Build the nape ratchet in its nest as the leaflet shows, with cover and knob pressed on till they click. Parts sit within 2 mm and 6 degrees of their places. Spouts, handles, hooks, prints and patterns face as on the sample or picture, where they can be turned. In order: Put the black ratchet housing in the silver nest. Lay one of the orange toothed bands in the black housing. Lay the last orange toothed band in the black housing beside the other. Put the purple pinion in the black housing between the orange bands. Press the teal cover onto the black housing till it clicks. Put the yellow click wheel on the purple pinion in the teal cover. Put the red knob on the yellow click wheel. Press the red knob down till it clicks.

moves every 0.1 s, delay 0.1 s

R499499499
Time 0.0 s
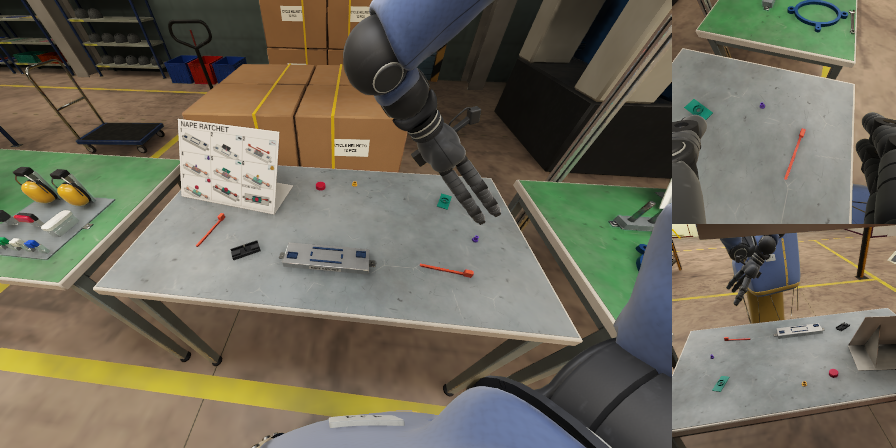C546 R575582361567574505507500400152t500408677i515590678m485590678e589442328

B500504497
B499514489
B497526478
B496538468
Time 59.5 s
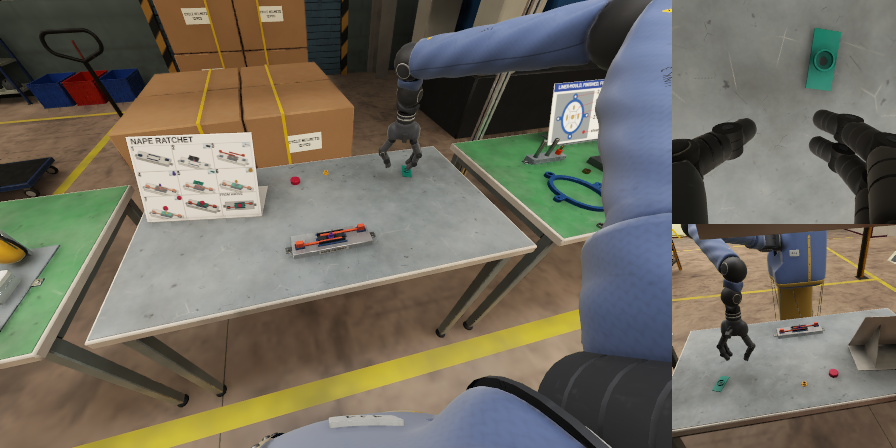C546 R566629462506599509599495491056t500460677i515539678m485538678e617513365

R526507533496503502500
R522513527497503501500
R514518518499502500500
R507519509500501500500
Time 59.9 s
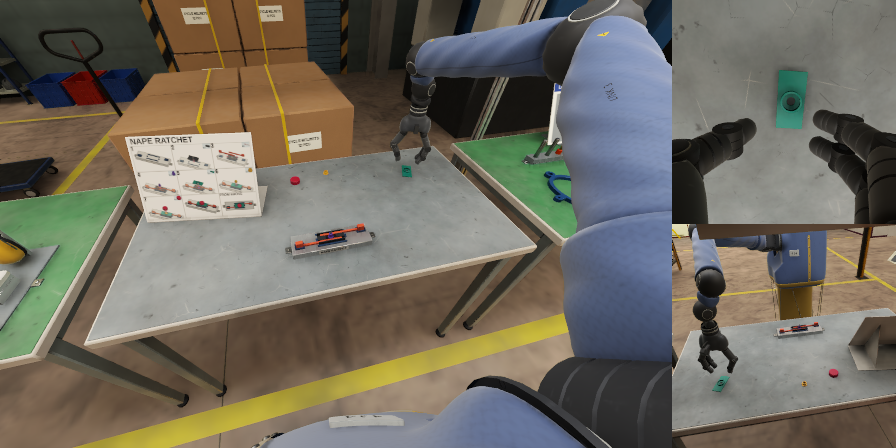C546 R579633477501600501599499486056t500460677i515539678m485538678e606520372

R503513502500501500500
R500507499
R498502499
hold
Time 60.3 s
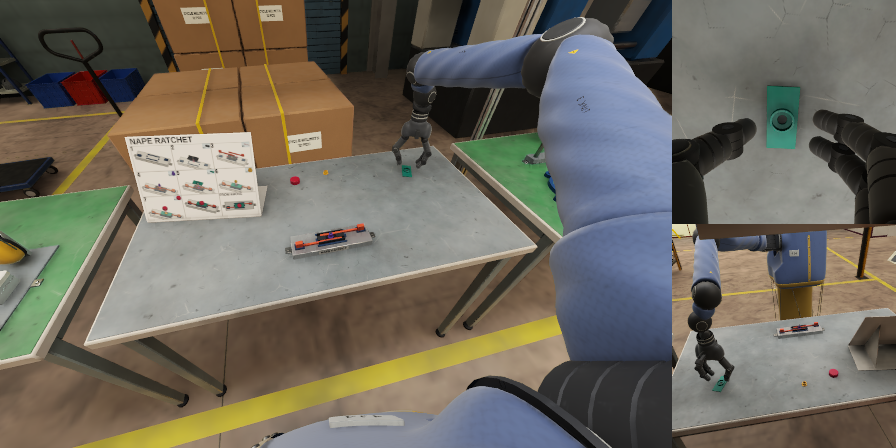C546 R581640480501600500599499485056t500460677i515539678m485538678e603526374

hold
hold
R498502497500499500500t500502500i500498500m500498500
R498506496t500505500i500495500m500495500
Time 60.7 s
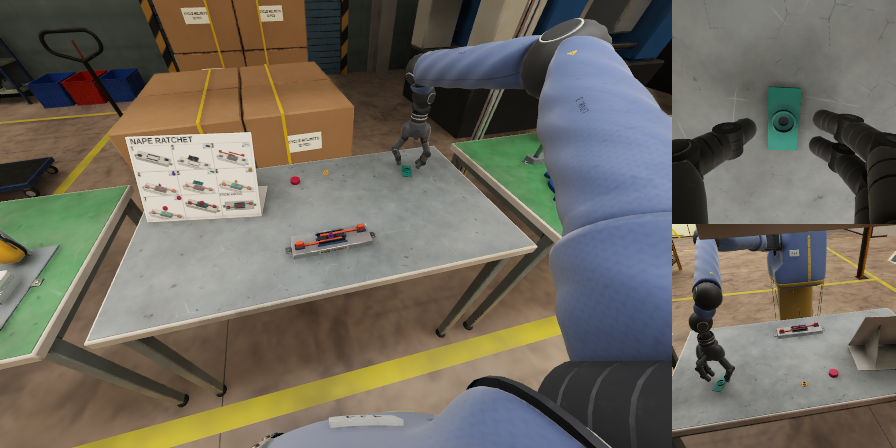C546 R581640480501600500599499485056t500460677i515539678m485538678e603526374

R498510497
R498512498t500505500i500495500m500495500
R498510498t500505500i500495500m500495500
R499505498t500505500i500495500m500495500
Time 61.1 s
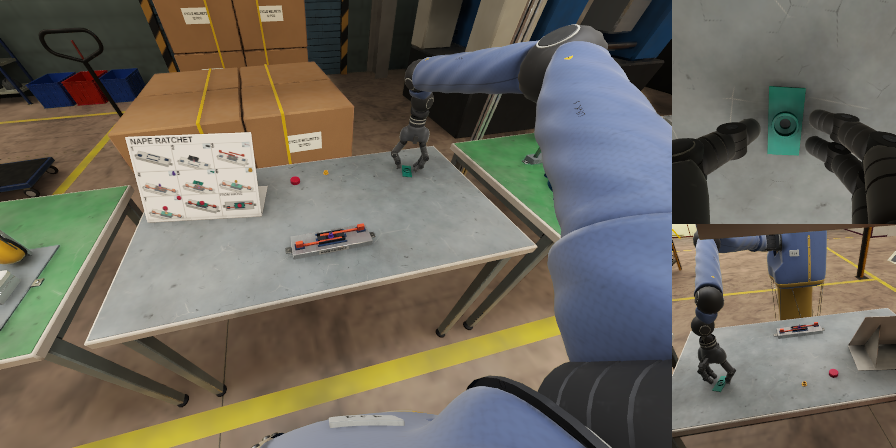C546 R580645480501600500599499486046t500465677i515534678m485533678e603528375

R500501498t500505500i500495500m500495500
Rt500505500i500495500m500495500
R499498498t500505500i500495500m500495500
Rt500505500i500495500m500495500
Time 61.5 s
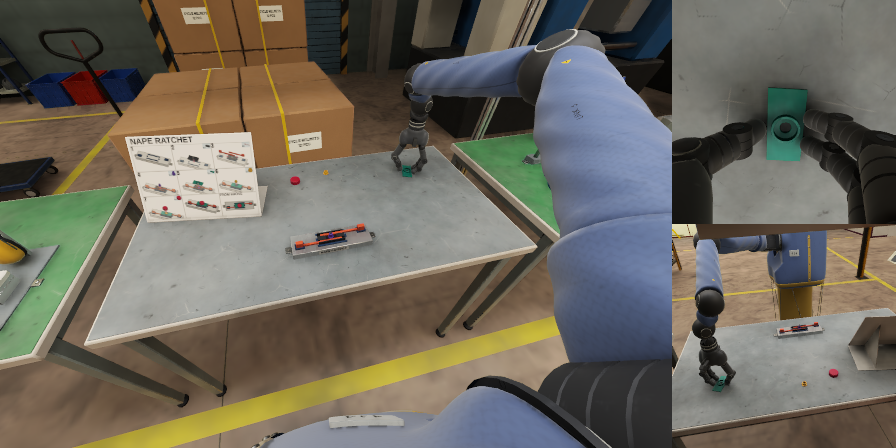C546 R580647480501600500599499486036t500470677i515529678m485528678e603529375

Rt500505500i500495500m500495500
Rt500501500i500499500m500499500
Rt500503499i500498499m500498499
Rt500505498i500497499m500497499
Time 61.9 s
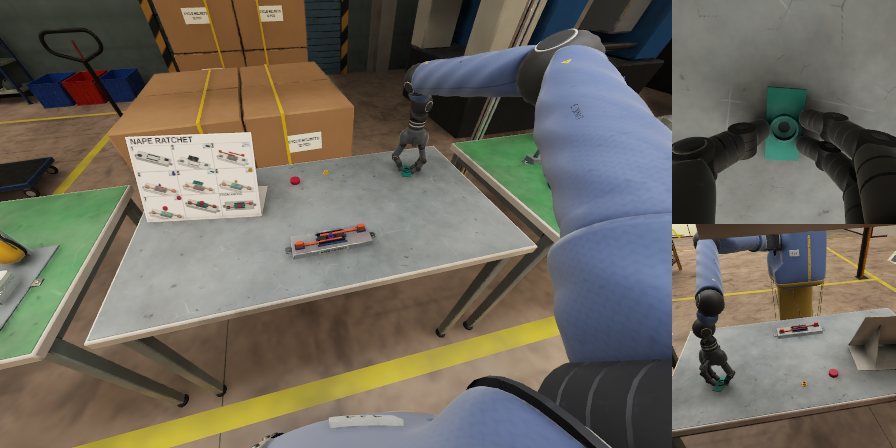C546 R580647480501600500599499486027t500474677i515525678m485524678e603529375

hold
Rt500505498i500496499m500496499
hold
Rt500504499
